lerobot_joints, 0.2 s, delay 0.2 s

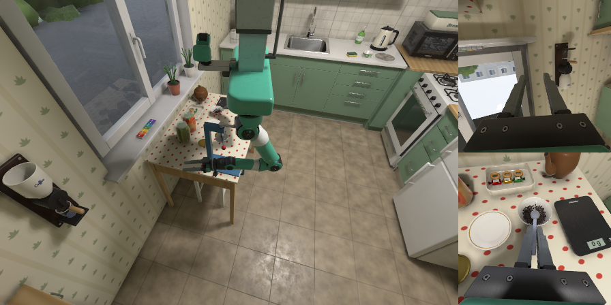R joints 86 2 100 -142 75 -56, 173 -565 112, 62 -35 -70, -50 -86 -1, 8. L joints 6 -38 136 5 -14 -5, 318 228 285, 99 8 -10, -8 100 0, 38. Torso joints 324. Base. Camera 26 899 1174, 5 -66 -75, -100 -8 0
{"right_j1.pos": 85.5, "right_j2.pos": 1.8, "right_j3.pos": 99.6, "right_j4.pos": -142.3, "right_j5.pos": 75.3, "right_j6.pos": -56.3, "right_grip.pos": 10, "left_j1.pos": 6.1, "left_j2.pos": -37.9, "left_j3.pos": 136.0, "left_j4.pos": 5.4, "left_j5.pos": -13.9, "left_j6.pos": -5.4, "left_grip.pos": 47, "t1.pos": 323.9, "forward.pos": 0.0, "left.pos": 0.0, "turn_left.pos": 0.0}

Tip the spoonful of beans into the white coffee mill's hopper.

{"right_j1.pos": 76.5, "right_j2.pos": 10.5, "right_j3.pos": 93.7, "right_j4.pos": -155.3, "right_j5.pos": 85.1, "right_j6.pos": -35.4, "right_grip.pos": 0, "left_j1.pos": 6.1, "left_j2.pos": -37.9, "left_j3.pos": 136.0, "left_j4.pos": 5.2, "left_j5.pos": -13.9, "left_j6.pos": -5.2, "left_grip.pos": 47, "t1.pos": 323.9, "forward.pos": 0.0, "left.pos": 0.0, "turn_left.pos": 0.0}
